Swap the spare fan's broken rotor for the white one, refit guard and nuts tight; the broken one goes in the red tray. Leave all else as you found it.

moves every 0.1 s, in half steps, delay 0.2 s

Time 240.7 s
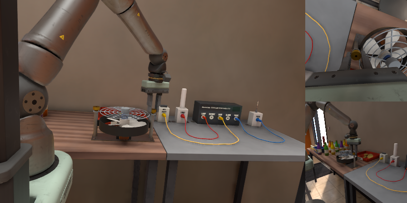C510 R506550471500600500406500466027e454445413

R500500500498604501500
R500500500498592501500
R500500500500570500510
R500500500500524500508
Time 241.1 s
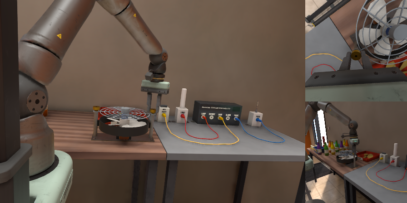C510 R506550471500600500410500543027e449446417

R500502500500478500500
R500502500500434500500e519496486
R499500498500404500500
R502498499500394500500
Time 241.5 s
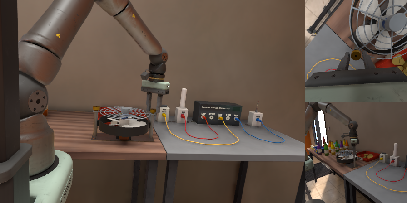C510 R506551471500600500409500541035e449446417

R498500501500392500500
R500500500500392500500
R500500500500394500500
R500500500500394500500
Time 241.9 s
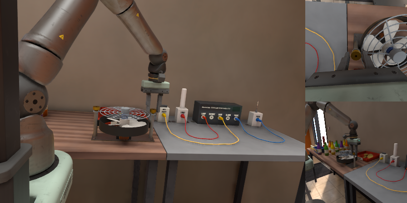C510 R506551471500600500412500452035e455445412

R500500500500392500500e526500481
R500500500500392500500
R500500500500394500500
R498500501498394501500
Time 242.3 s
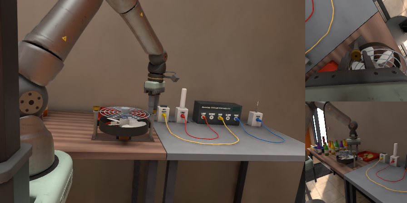C510 R506551471500600500477500403035e460445408

R500500500498392501500
R502500499501392502500
R500500500501392502500
R500500500500392500500e527504482
